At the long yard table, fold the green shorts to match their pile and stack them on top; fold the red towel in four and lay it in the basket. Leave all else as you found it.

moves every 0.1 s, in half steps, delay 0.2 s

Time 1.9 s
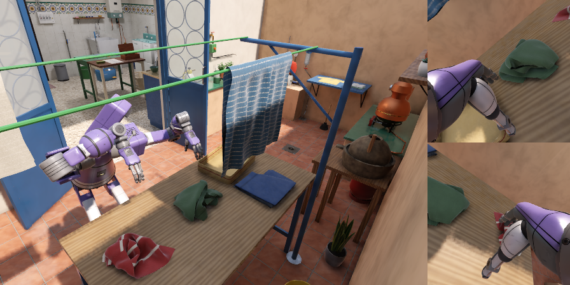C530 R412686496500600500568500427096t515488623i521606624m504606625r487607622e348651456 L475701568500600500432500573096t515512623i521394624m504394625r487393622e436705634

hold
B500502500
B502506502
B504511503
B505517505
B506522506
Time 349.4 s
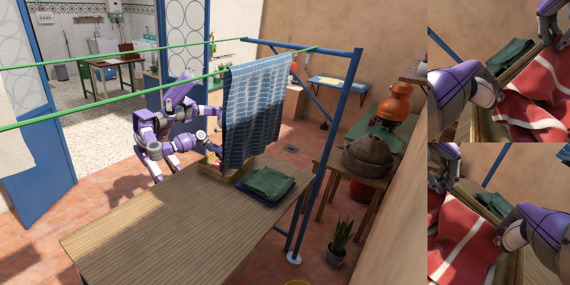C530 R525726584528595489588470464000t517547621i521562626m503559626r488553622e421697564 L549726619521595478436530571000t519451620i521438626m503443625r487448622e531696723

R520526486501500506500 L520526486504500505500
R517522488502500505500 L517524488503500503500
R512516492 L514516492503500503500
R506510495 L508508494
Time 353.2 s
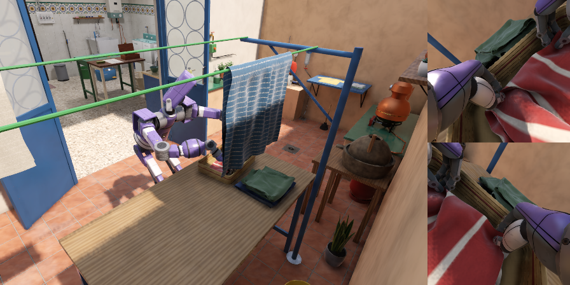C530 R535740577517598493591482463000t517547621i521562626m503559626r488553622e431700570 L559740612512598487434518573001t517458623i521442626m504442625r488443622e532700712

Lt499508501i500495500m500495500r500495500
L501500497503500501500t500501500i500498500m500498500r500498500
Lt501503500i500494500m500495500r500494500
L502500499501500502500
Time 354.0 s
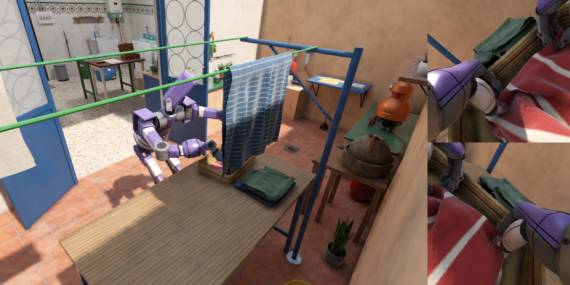C530 R535740577517598493591482463000t517547621i521562626m503559626r488553622e431700570 L560740612510599488434516574024t515473625i521434626m504434625r487433622e532700711

hold
L503498497502500499500
L506494495503500501500
L506484495
L505472496e503480492
L500462500
L495458504t500501500i500499500m500498500r500499500
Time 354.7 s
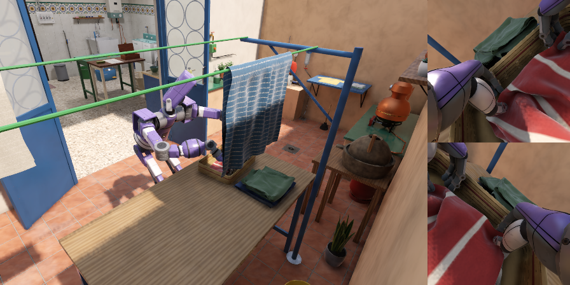C530 R535740577517598493591482463000t517547621i521562626m503559626r488553622e431700570 L561737611510599489434514574024t515473625i521434626m504434625r487433622e532697709

L490458507503500501500
L486460508t500502500i500499500r500498500
L482462513503504503500t500502500i500498500m500498500r500498500
L479466516504506505500t500502500
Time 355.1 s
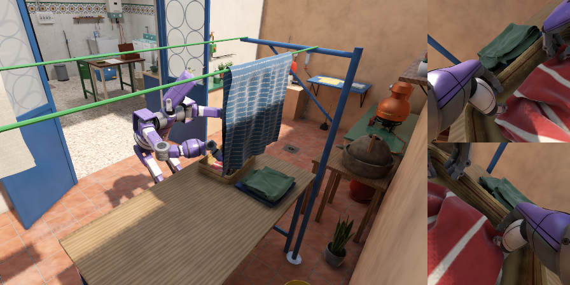C530 R535740577517598493591482463000t517547621i521562626m503559626r488553622e431700570 L559729612509599490434513574026t515473625i521433626m504432625r487432622e533693710

L473470519504506505500t500503500i500497500m500498500r500498500
L473474519506506504500t500502500
L473478519506508504500t500502500i500498500m500498500r500498500
L476484515504506505500t500502500r500498500
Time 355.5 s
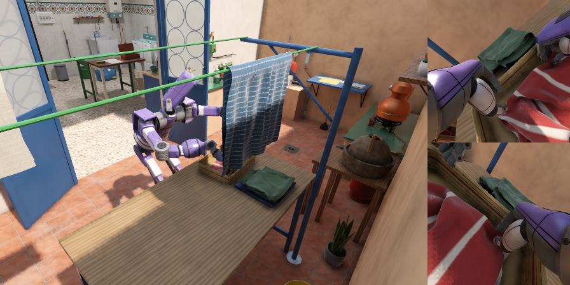C530 R535740577517598493591482463000t517547621i521562626m503559626r488553622e431700570 L555722615507599492436510576030t515475625i521431626m504430626r487430622e533691712

L482490513504504505500i500499500
L490494507
L495496502
L498498501
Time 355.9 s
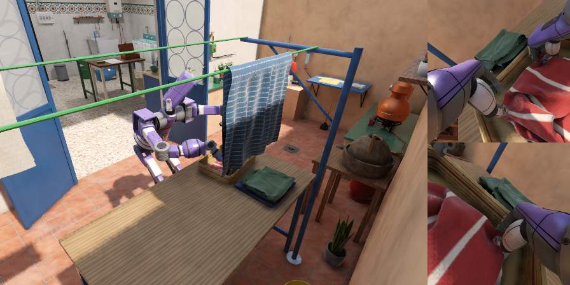C530 R535740577517598493591482463000t517547621i521562626m503559626r488553622e431700570 L550718619504600496439506579034t515478624i521429626m504429626r487428622e533689714

hold
hold
hold
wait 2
L502502499
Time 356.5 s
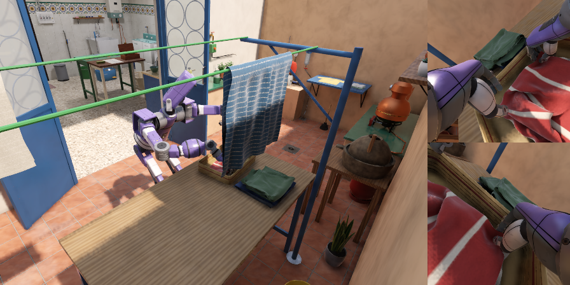C530 R535740577517598493591482463000t517547621i521562626m503559626r488553622e431700570 L549718619503600496439505579035t515478624i521428626m504428626r487428622e533689714

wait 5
Rt502523488i499476491m501489495
Rt501519491i499478492m501490496
Rt500513495i498483494m501492497r500501500
R501500502t497500500i496492497m501497498r500504500
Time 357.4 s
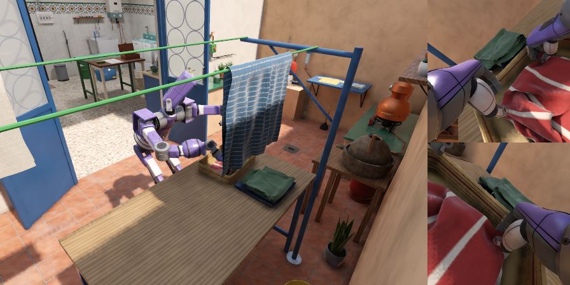C530 R535740577517598493591482463000t518546621i522562626m503559626r488553622e431700570 L549718619503600496439505579035t515478624i521428626m504428626r487428622e533689714

Rt497489503i498499499m500501499r500508500
R500500500499500498500t497489503i499498499m500500499r500505500
R500500500t497485502i500503499m500505499r500506500
R498500501t499493501i500502500m500502500r500502500
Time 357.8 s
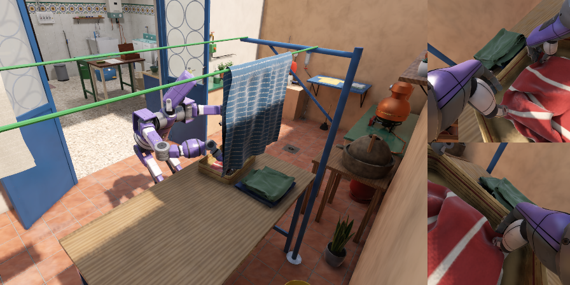C530 R535740577517598493591481463004t516540623i521559626m504559625r488559622e431700570 L549718619503600496439505579035t515478624i521428626m504428626r487428622e533689714

Rt500491500i500505500m500505500r500505500
Rt500494500
Rt500494500
hold
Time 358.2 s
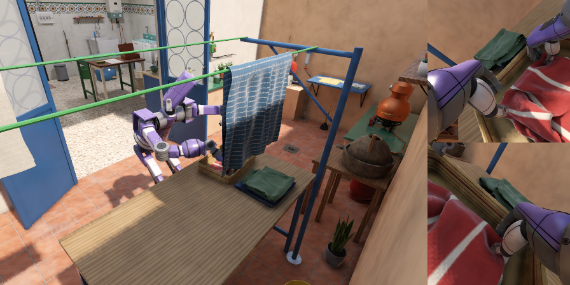C530 R535740577518598493591481463016t515531625i521562625m504562625r488562622e430700570 L549718619503600496439505579035t515478624i521428626m504428626r487428622e533689714

Rt500498500
hold
Rt501500500
R502496499
R504490498t501501500
R504478498t500502500e504482500
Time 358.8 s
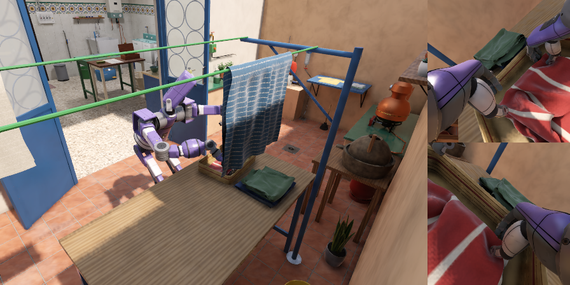C530 R535740577518598493591481463024t515526624i521565625m504565625r488565622e430700570 L549718619503600496439505579035t515478624i521428626m504428626r487428622e533689714

R502470499t500504500i500498500r500496500
R498462501t500508498i500496499m500498499r500494500
R496458502t500501500i500501500m500500501r500501500
R493456503m500501500
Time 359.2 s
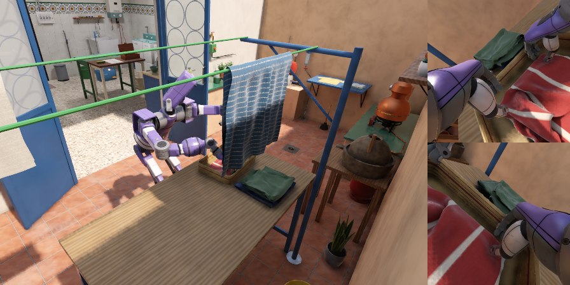C530 R535735577518598493591481463021t515528624i521564625m504565625r488565622e431697570 L549718619503600496439505579035t515478624i521428626m504428626r487428622e533689714

R485458505499496503500
R478462505501490506500i500501500
R471466504503488507500
R468470506504484509500
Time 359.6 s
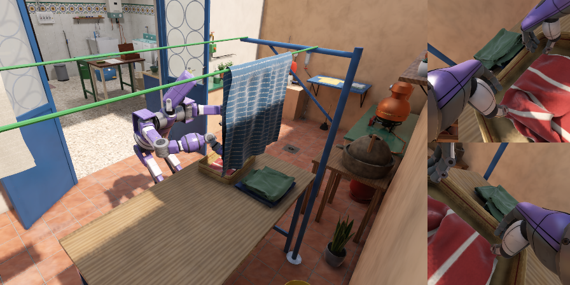C530 R533726578517598493592481464020t515530624i521565625m504565625r488565622e430693569 L549718619503600496439505579035t515478624i521428626m504428626r487428622e533689714

R464476508502482510500m500501500e475478487
R463480510502480510500m500499500
R461484511502478510500t500502500i500498500m500498500r500498500
R462490513502476510500t500504499i500499500m500499500
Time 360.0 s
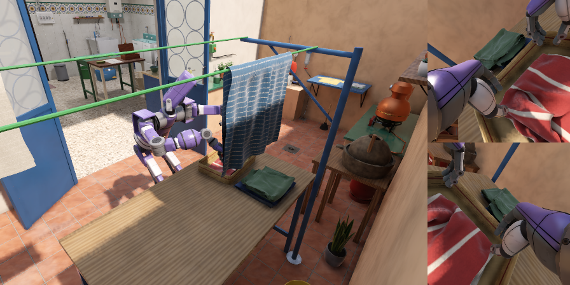C530 R526720579512599496596488475021t515529624i521565625m504565625r488566622e426689566 L549718619503600496439505579035t515478624i521428626m504428626r487428622e533689714

R461494516501474508500t501511498i500495499m500498500r500497500
R462496517501472506500t499500500i500499500m500500501
R463496519501470508500t500506498i500496499m500498499r500498500
R466498518501472508500t499497501i500500501m500498500
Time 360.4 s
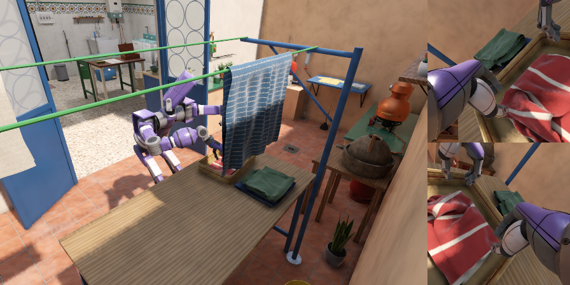C530 R518717582506600499600494492015t515533624i521563625m504564625r488564622e420688564 L549718619503600496439505579035t515478624i521428626m504428626r487428622e533689714

R472500515501478506500t500502500i500499500r500499500
R481500511500484504500t501508498i500496499m500497500
R488500508499490503500t500499500i500499500m501500500
R495500502t501506498i500495499m500498499
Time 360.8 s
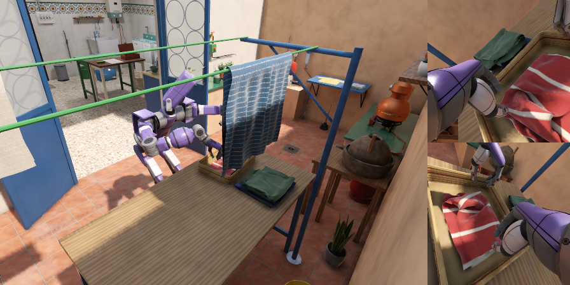C530 R510717586501600500599499512012t515535623i521561625m504562625r488562622e416688562 L549718619503600496439505579035t515478624i521428626m504428626r487428622e533689714

Rt499494502i500502501m500500501
R500500500t500501500i500499500m500499500
Rt499494502i500503501m500500501
R501500502500498500500 L500500500500502500500i500499500m500499500
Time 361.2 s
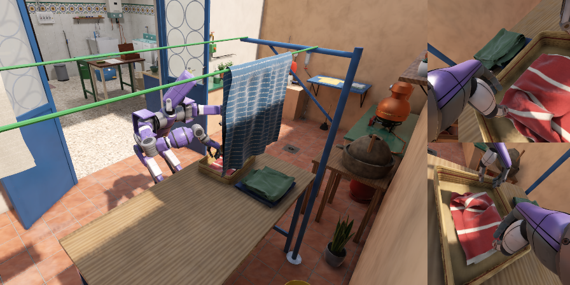C530 R508717587500600499599500516007t515537623i521559625m504560625r488561622e416688562 L549718619503600496439505579035t515478624i521428626m504428626r487428622e533689714

R502500504500496500500m500501500 L501496502
R506500508500492500500t500497500i500502500m500502500r500501500 L501494508t500502500i500498500m500498500r500498500
R512500517500486500500 L503490516497500499500
R517502523500480500500t500497500i500503500m500502500r500502500 L505484522495502498500m500498500r500498500
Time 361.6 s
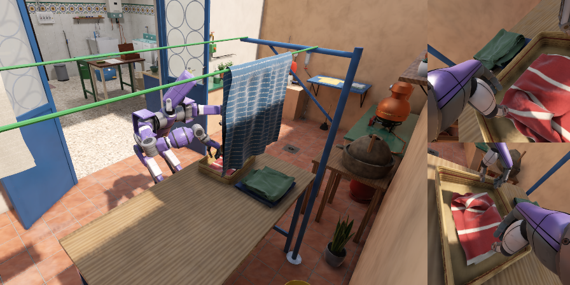C530 R509717587500600499598500518012t515534624i521560625m504561625r488561622e416688562 L550718619503600496440505580036t515478624i521428626m504428626r487428622e533689714

R522502529501474502500t500497500i500503500m500502500r500503500 L509480529494504496500t500503500i500497500m500497500r500497500
R525502535503470501500t500497500i500503500m500503500e535498515 L509478535496502495500i500498500m500498500r500498500
R526504539502468499500t500497500i500503500m500503500r500503500 L510476542494502496500t501505500i500496500m500496500r500496500
R526504539500470500500t500497500m500503500r500503500 L510474546494502496500t501502500i500499500m500499500r500499500e488488551
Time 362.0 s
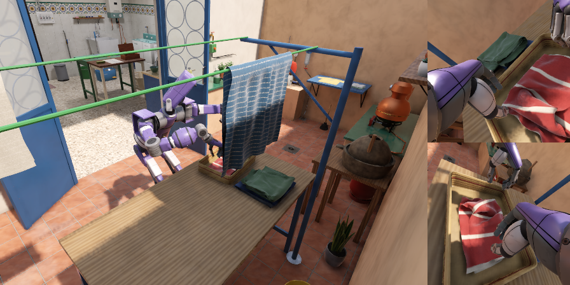C530 R513717594499600500593500537019t515530624i521564625m504564625r488564622e423689565 L551714626506600492442510581042t514481624i521425626m504424626r487424622e532688722

R528506538500472500500t500497500i500503500m500503500r500503500 L512474551494500496500t500505500i500495500m500495500r500495500
R528508538500472500500 L512472556494500496500t500502500i500498500m500499500r500498500
R525510537500474500500t501498500i500503500m500502500r500502500 L511476554494500496500t500507500i500493500m500493500r500493500
R525510535500476500500t501497500m500502500r500502500 L512476556t500502500i500499500m500499500r500498500
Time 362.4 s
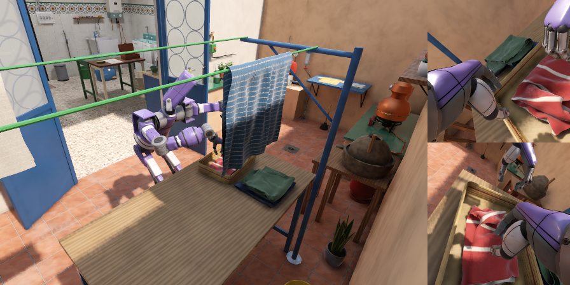C530 R519718602500600500582500557025t514527624i521567625m504567625r488568622e432690570 L554708636509599487443516580050t515486625i521421626m504421626r487420622e528687733

R526510532500478500500i500502500 L510478557497498497500t500506500i500494500m500494500r500494500
R525510530500480500500t500497500i500502500m500502500r500502500 L510478557494498496500t500502500i500498500m500498500r500498500
R522512529500482500500 L509480558t500507500i500493500m500493500r500493500
R522514529500484500500i500502500m500502500r500502500 L509482559497498497500t500502500i500498500m500498500r500498500
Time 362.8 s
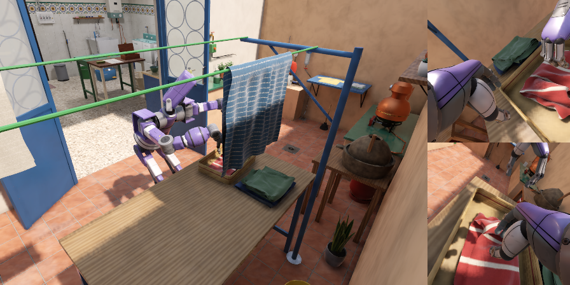C530 R524720608499600500573500569030t515524624i521569625m504569625r487570622e438691574 L556703647512598484442520579059t515490625i521416626m504417626r487416622e525687742

R521514526499486498500 L510482557497496497500t500507500i500493500m501493500r500494500
R518514525499486498500t500498500m500502500r500502500 L510484557497496497500t500503500i500497500m501497500r500497500
R516514521500488500500i500501500 L509484553497496497500t500506500i500494500m500494500r500494500
R515512518500492500500 L506488548i500497500r500497500
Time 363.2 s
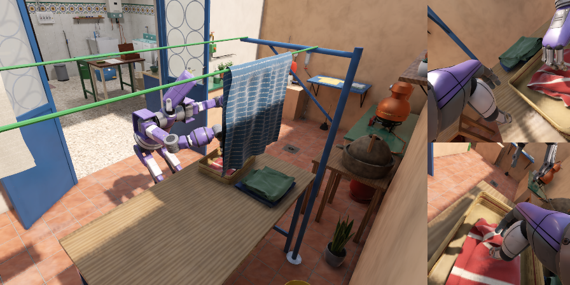C530 R528723614500600500564500577033t515523624i521571625m504571625r487572622e445692580 L558699659514597481441523578070t515495625i521411626m504411626r487410622e519687753

R509508511500494500500 L503492531497498499500t500504500i500497500r500497500
R505504506 L502494519t500502500
L501498508
hold
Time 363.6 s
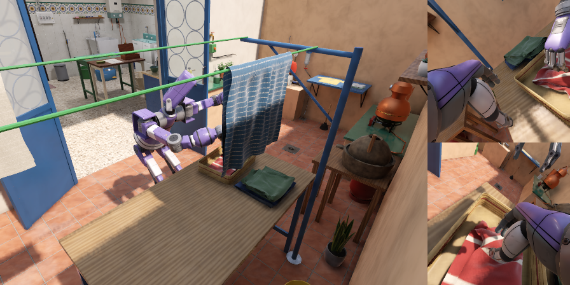C530 R531726618499600500559500581036t515521624i521572625m504572626r487573622e449693584 L559697668516597479440526576079t515500625i521406626m504407626r487406622e513686760

R502500499
hold
hold
R500504500
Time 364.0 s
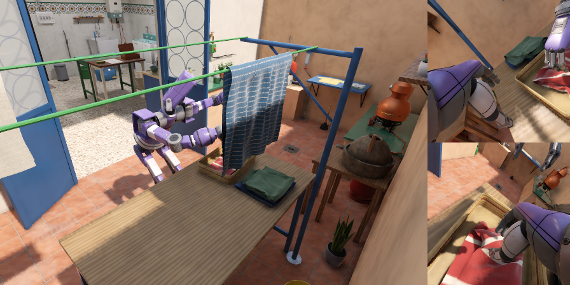C530 R531726618500600500559500581036t515521624i521572625m504572626r487573622e449693585 L559697668516597480440526576080t515501625i521406626m504406626r487406622e512686761

R499508503
R500514504
R502518505
R502524505e497508499
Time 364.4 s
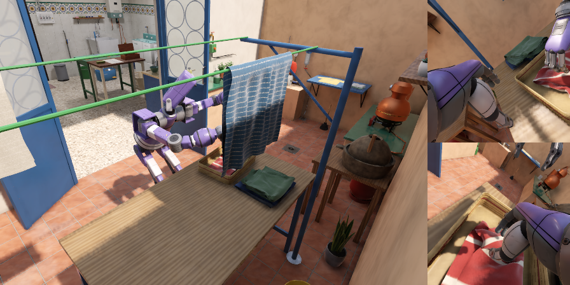C530 R531727619500600500559500581036t515521624i521572625m504572626r487573622e449694585 L559697668516597480440526576080t515501625i521406626m504406626r487406622e512686761

R500528504e501506497
R501528502498500501500
R501528502
R502526504498498501500
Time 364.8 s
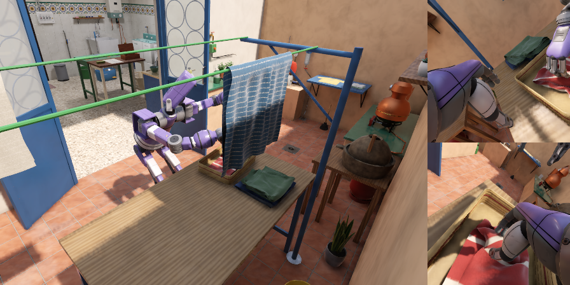C530 R531732619499600500559500581036t515521624i521572625m504572626r487573622e449696584 L559697668516597480440526576080t515501625i521406626m504406626r487406622e512687761

R501522502496498502500
R500514500496498502500
R500510500
hold
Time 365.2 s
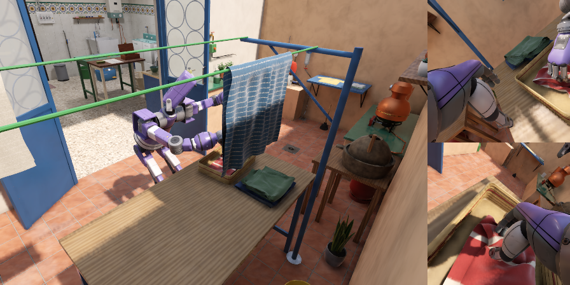C530 R532737620498600498558503581036t515521624i521572625m504572626r487573622e450698585 L559697668516597480440526576080t515501625i521406626m504406626r487406622e512687761

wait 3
Rt500501500i500499500m500499500r500496499
Rt501509499i500495499m500497499r500494499
Rt500502500i500499500m500499500r500497500
Rt501509499i500495499m500497499r500496500
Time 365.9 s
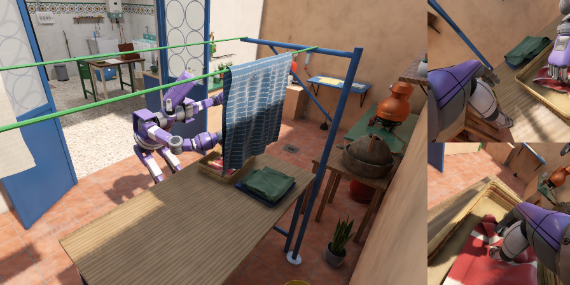C530 R532738620498600497558503581036t515521624i521572625m504572626r487572622e450698586 L559697668516597480440526576080t515501625i521406626m504406626r487406622e512687761

Rt499499501i500500501m500498501r500500501
R499500498t500505500i500497500m500498500r500497500
Rt501514496i500492498m500495499r500497500
Rt502521494i500487497m500493498r500495500
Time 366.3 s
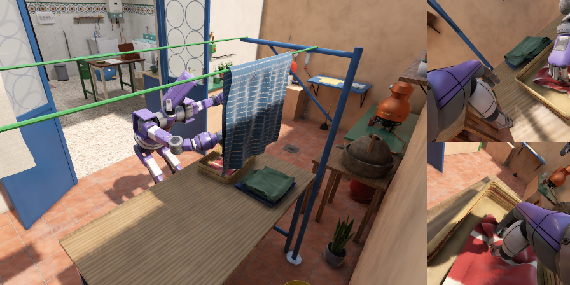C530 R532738620498600497558503581025t516528624i521568625m504569625r487567622e450698586 L559697668516597480440526576080t515501625i521406626m504406626r487406622e512687761

Rt501514496i500491498
Rt500505499r500497500
Rm500498500r500497500
Rt500501500m500498500r500497500
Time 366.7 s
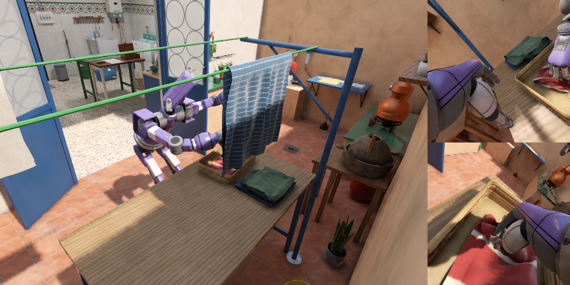C530 R532738620498600497558503581003t517543620i521559623m504563624r487563622e450698586 L559697668516597480440526576080t515501625i521406626m504406626r487406622e512687761

R499500498t500504499i500496499m500497500r500497500
Rt501509497i500493498m500496499
R497502499t501513494i499490497m500495498r500498500
Rt502519491i499486495m500493498r500498500
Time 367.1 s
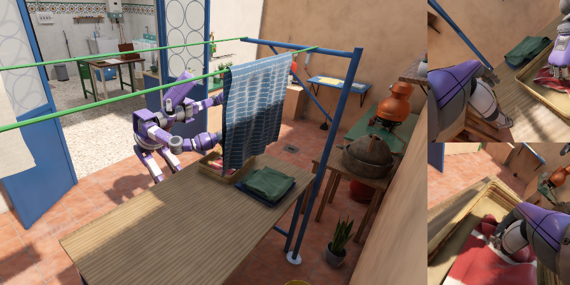C530 R532738619498600497558503581002t516543621i521559623m504561624r487560622e450698585 L559697668516597480440526576080t515501625i521406626m504406626r487406622e512687761

R499500498
Rt502517492m500496499r500498500
Rt503523488i499482493m501494498r500498500
Rr500498500
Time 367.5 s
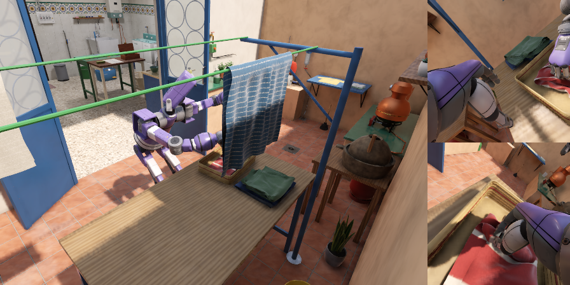C530 R531738619498600497558503581000t516544621i521559624m504557623r487557622e449699585 L559697668516597480440526576080t515501625i521406626m504406626r487406622e512687761

Rt504527485i499479492m501492497
R499500498t504529483i500478490m500492496r500498500
Ri501477490m500491496
Rt506530483
Ri503476490r500499500
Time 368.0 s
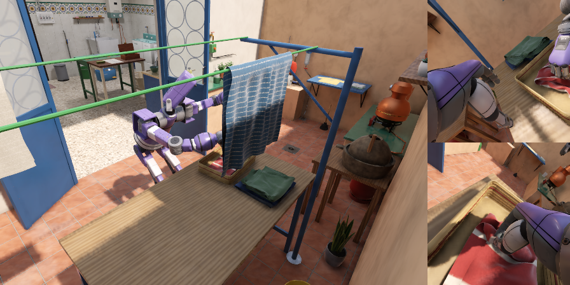C530 R531738619498600497558503581000t515544621i517559625m504555624r487555622e449698585 L559697668516597480440526576080t515501625i521406626m504406626r487406622e512687761

hold
Rt505530482r500499500
Rt505531482i502475489m501490496r500499500
hold
Rr500499499
Rt505532481m500490495r500499499
Rr500499500
R500498500
R500492500r500499500
R501486502
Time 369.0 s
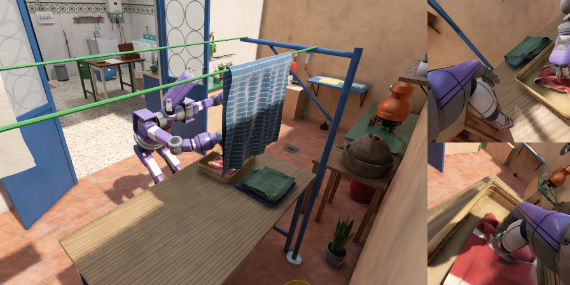C530 R531738619498600497558503581000t516544622i519559625m505555624r487552621e449698585 L559697668516597480440526576080t515501625i521406626m504406626r487406622e512687761

R502482504502502499500
R501480506m500489495
R501482508503502497500
R503482512505502496500i500474489
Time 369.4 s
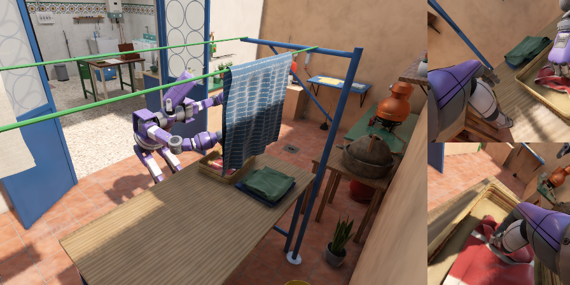C530 R531735619499600498559502581000t516544622i519559625m504555624r487551622e449697585 L559697668516597480440526576080t515501625i521406626m504406626r487406622e512687761

R506484513505504496500
R505486515505506496500t505532481i500474488
R504490518504506498500t504532481r500499500
R503494516504506498500
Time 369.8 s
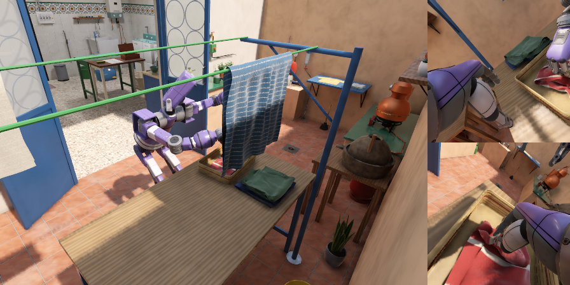C530 R532732622501600501560499580000t516545622i522558626m503554624r487551622e449697585 L559697668516597480440526576080t515501625i521406626m504406626r487406622e512687761

R504496514503504497500i499473487
R503498507t505532481m502489495
R502500504
hold
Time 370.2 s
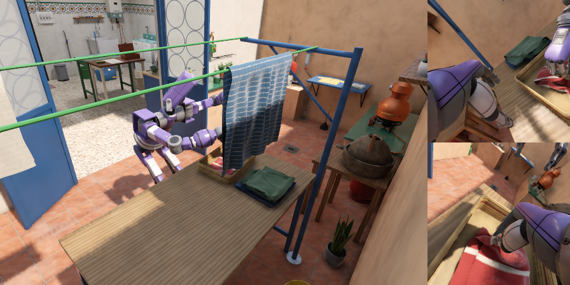C530 R533730625503600503563496577000t515545622i520559626m503554624r487550622e449697584 L559697668516597480440526576080t515501625i521406626m504406626r487406622e512687761

Rm500489494r500499500
R500500500
hold
hold
